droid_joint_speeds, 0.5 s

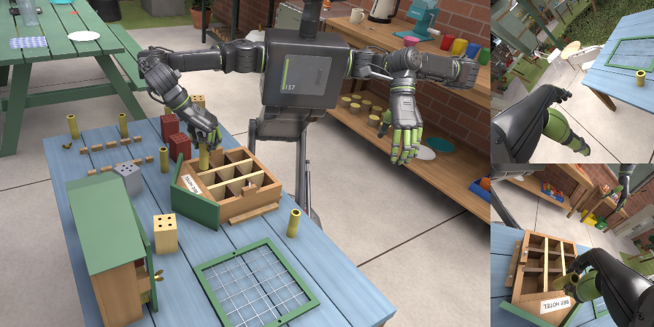R joints 87 70 -73 90 123 -89 -65, 431 -334 194, 1 0 -100, 3 100 0, 20, tips 15 30 125, 22 64 125, 4 64 125, -10 40 66, -21 39 60. L joints 107 45 -84 109 -105 87 -116, 501 161 267, 0 0 -100, -100 0 0, 96, tips 15 12 123, 21 -106 124, 4 -106 125, -13 -107 122, -28 -104 102. Torso joints 360. Base. Camera 1280 -285 771, -80 7 -60, 3 100 8

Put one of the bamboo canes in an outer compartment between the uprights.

[-0.16, -0.01, -0.04, 0.05, -0.08, 0.16, -0.06, 0.95, 0.000, 0.000, 0.000, 0.000, 0.000, 0.000, 0.000, 0.000, 0.000, 0.000, 0.000, 0.000, 0.000, 0.000, 0.000, 0.00, 0.00, 0.00, 0.00, 0.00, 0.00, 0.00, 0.00, 0.000, 0.000, 0.000, 0.000, 0.000, 0.000, 0.000, 0.000, 0.000, 0.000, 0.000, 0.000, 0.000, 0.000, 0.000, 0.000, 0.000, 0.000, 0.000]
